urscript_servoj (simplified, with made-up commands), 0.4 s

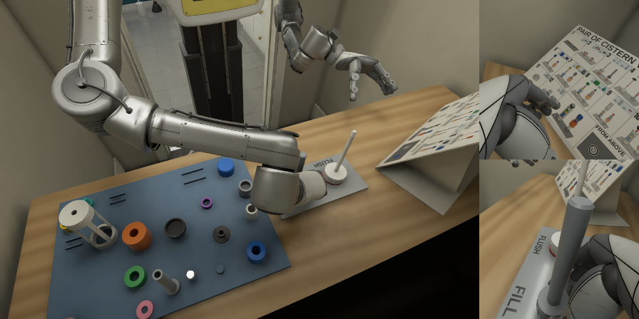R joints 62 27 -74 79 106 -55 -27, 564 43 37, -40 3 -92, 11 99 -2, 32, tips 14 23 134, 27 72 136, 6 70 135, -11 45 62. L joints -32 18 -20 132 -54 -60 141, 399 361 133, 89 -6 -46, -7 -100 0, 104, tips 9 10 133, 25 -112 135, 6 -113 135, -11 -113 131. Torso joints 785. Base. Camera 845 -192 600, -59 18 -79, 33 94 -3
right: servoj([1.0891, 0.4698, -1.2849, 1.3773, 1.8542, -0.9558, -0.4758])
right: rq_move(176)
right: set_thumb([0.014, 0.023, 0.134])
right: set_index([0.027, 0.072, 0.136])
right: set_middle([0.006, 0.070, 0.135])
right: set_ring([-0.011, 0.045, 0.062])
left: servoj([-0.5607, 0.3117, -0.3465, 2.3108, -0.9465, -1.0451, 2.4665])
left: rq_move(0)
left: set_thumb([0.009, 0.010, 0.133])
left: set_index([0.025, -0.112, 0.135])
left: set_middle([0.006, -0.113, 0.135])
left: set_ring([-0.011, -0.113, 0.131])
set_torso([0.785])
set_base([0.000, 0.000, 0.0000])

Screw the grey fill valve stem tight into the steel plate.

right: servoj([0.9668, 0.6417, -1.4073, 1.7532, 1.0540, -0.5748, 0.6586])
right: rq_move(212)
right: set_thumb([0.014, 0.037, 0.131])
right: set_index([0.025, 0.063, 0.133])
right: set_middle([0.006, 0.064, 0.133])
right: set_ring([-0.011, 0.046, 0.060])
left: servoj([-0.5602, 0.3108, -0.3471, 2.3119, -0.9470, -1.0477, 2.4648])
left: set_middle([0.007, -0.113, 0.135])
set_base([0.000, 0.000, -0.0003])
